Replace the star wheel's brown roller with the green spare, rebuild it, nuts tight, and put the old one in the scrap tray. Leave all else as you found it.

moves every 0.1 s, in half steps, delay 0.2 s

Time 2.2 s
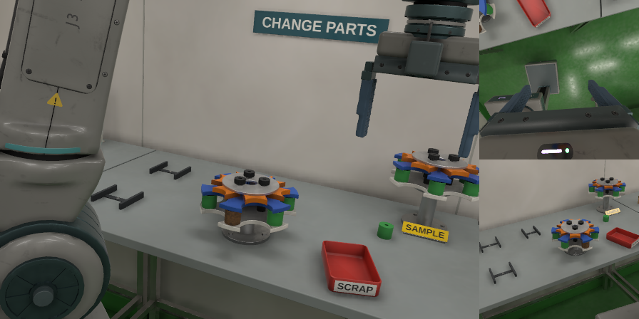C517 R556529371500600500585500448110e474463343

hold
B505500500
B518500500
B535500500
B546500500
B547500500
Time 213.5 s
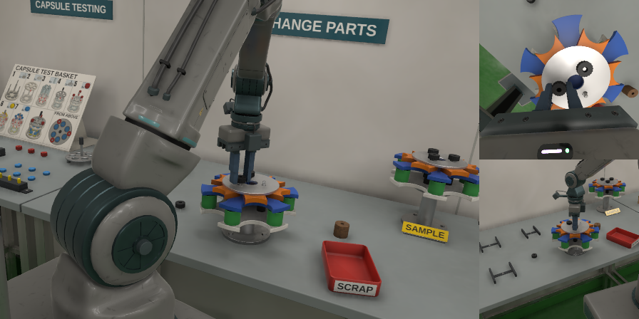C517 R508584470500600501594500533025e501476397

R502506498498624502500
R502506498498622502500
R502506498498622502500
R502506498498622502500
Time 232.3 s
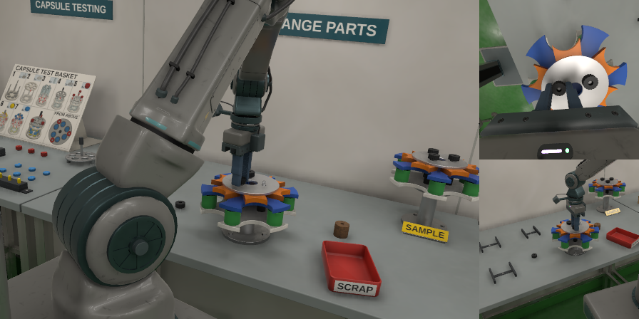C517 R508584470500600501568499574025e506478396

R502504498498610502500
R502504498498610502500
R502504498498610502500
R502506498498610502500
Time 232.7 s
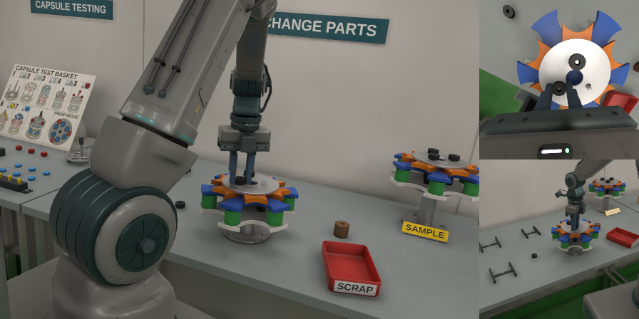C517 R508584470501600501600499502025e500476397

R502506498498612502500
R502506498498612502500
R502506498498610502500
R502506498498610502500e484500510
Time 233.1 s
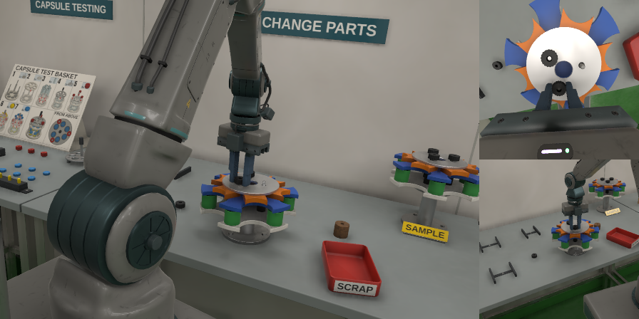C517 R508584470501600501570500429025e493475399

R502506498498610502500
R504506498498612502500
R504506498498610500500
R504508498498606500500
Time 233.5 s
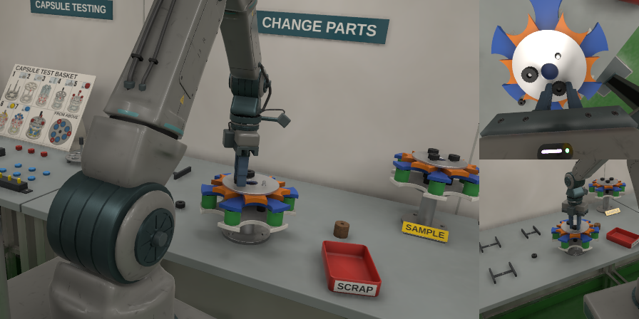C517 R508584470500600500498500400025e489475401

R504508496498596500500
R504508496498584500500
R504508496498560500500
R504508496498538500500
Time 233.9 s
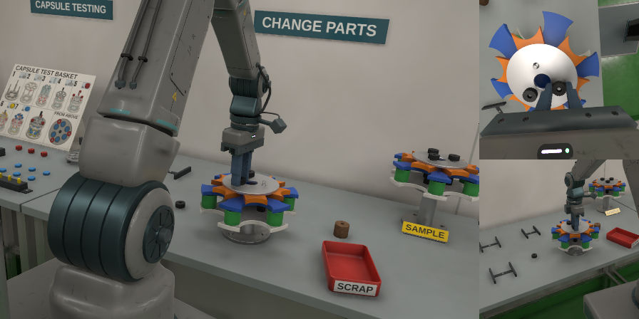C517 R508584470500600501435501424025e484474403

R504508496498526500500
R504508496498524500500
R504508496498522500500
R504508496498520500500
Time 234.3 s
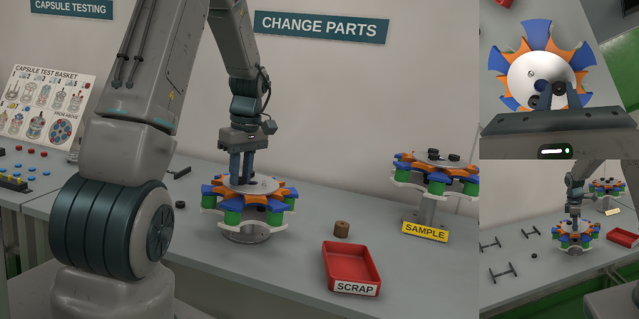C517 R508584470500600501420500440025e483474403

R504508496498514500500
R504508496498508500500
hold
hold
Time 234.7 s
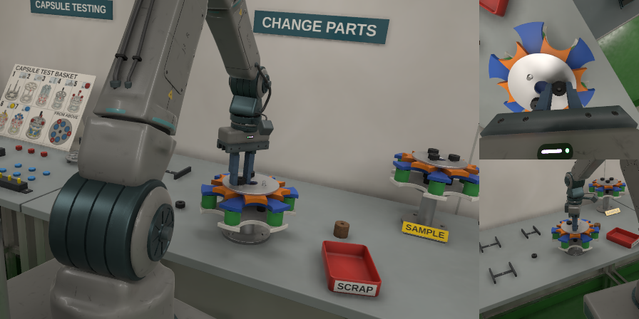C517 R508584470500600501415500447025e482475404

R502500500500500500500
hold
hold
hold
R500500500
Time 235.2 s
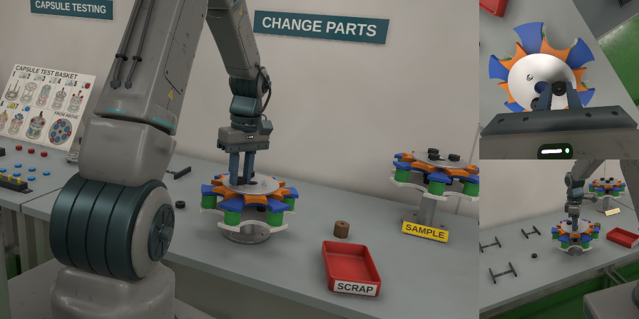C517 R508584470500600501415500448025e482475403

hold
hold
hold
R500500500500500500517
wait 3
R500496500
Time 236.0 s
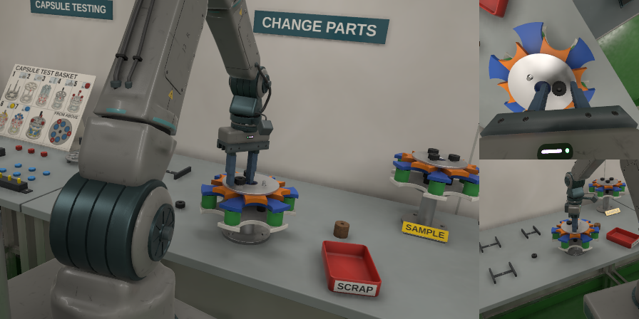C517 R508584470500600501415500448042e482474403

R502484498498502500500
R500468500498494500500
R484448514500458500500
R462438534500420500500
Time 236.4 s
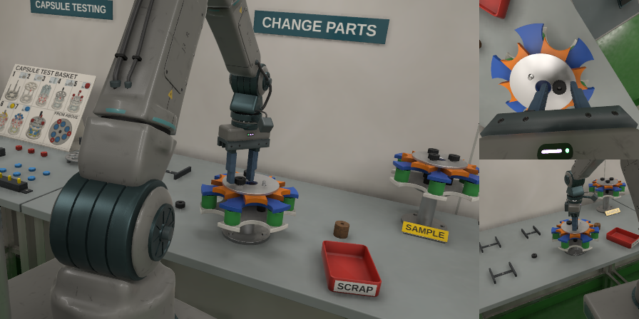C517 R508581470500600500415500447042e482474402

R438454558500396500500
R418482573500386500500
R409514581500384500500
R411536579500382500500
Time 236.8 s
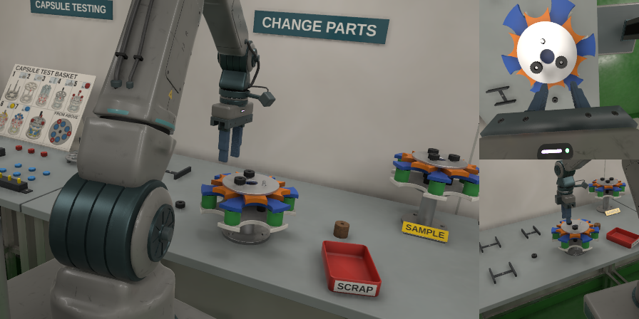C517 R496572481500600500469500405042e481474404

R420556573502382500500
R428574566502382502500
R438590554502382502500
R452600544502384502500
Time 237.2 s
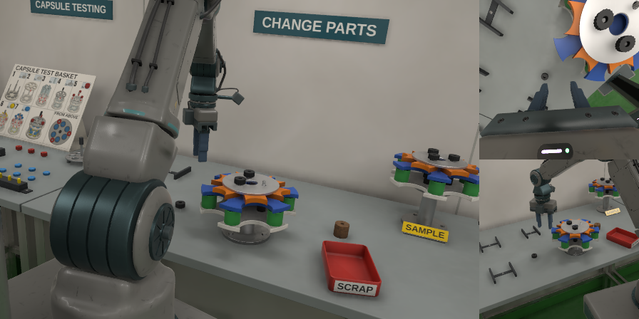C517 R481580495501600500543500410042e481482414

R466604530502390500500e526568556
R480596518502402500500
R490572508502428500500
R496544504502456500500
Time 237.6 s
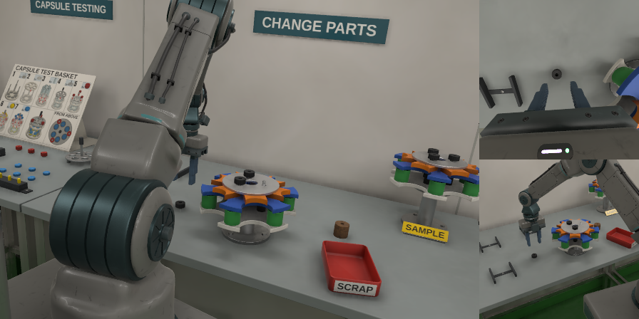C517 R471604504500600499598500479042e486499431

R498520500502480500500
hold
hold
hold
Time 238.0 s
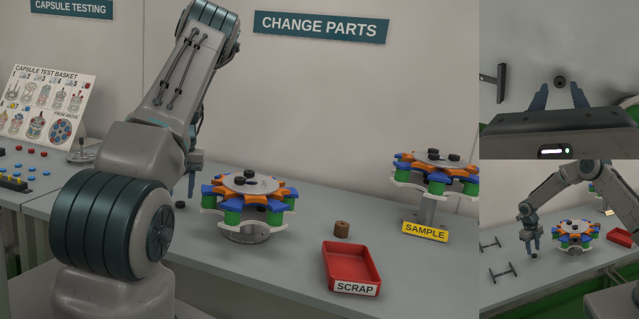C517 R470610504500600500600500499042e487503433

hold
R500502500
R502514498
R502526498
R502534498
R500532498
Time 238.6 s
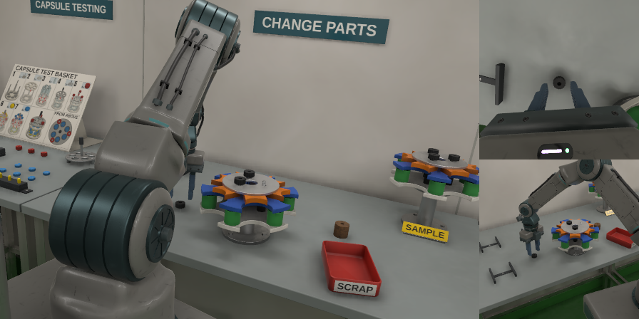C517 R471613504500600500600500499042e487504434

R498520498
hold
hold
R500500500500500500460
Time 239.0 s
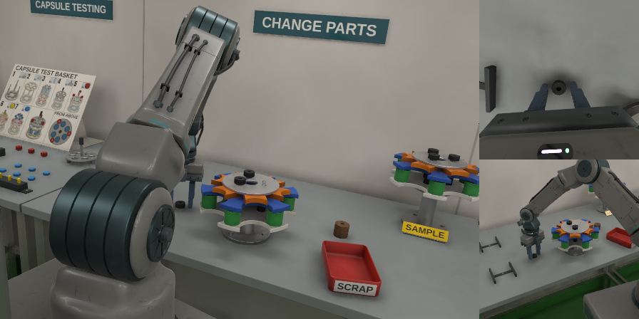C517 R471617504500600500600500499042e487506435

R500500500500500500460
R500500500500500500469
hold
hold
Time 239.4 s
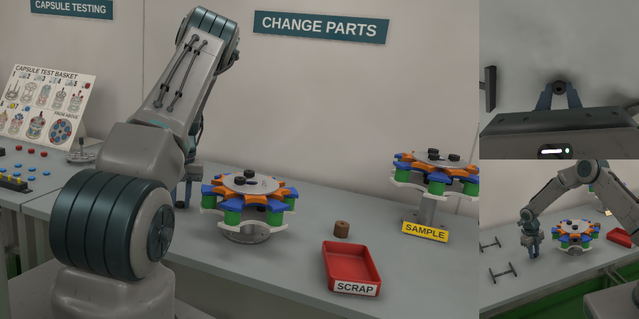C517 R471617504500600500600500499025e487506435

hold
R500482500
R502460500500494500500
R506430498500468500500
R514406492500438500500
R528390482500418500500
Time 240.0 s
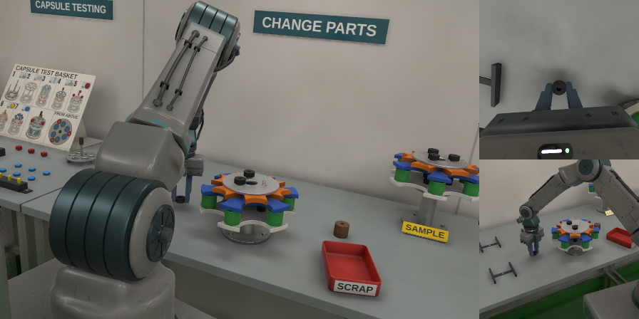C517 R471609504500600500600500508025e488502432

R544386472500408500500
R560394464500406500500
R574404454500404500500
R586420447500404498500
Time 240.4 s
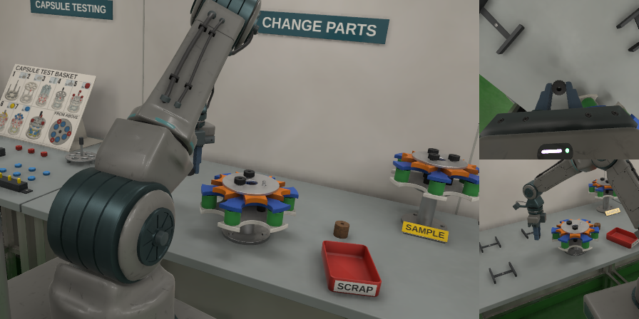C517 R479586498500600500575500566025e497492420

R596434441502404498500e562470422
R602452437502404500500
R606466435500404500500
R606486433500404498500
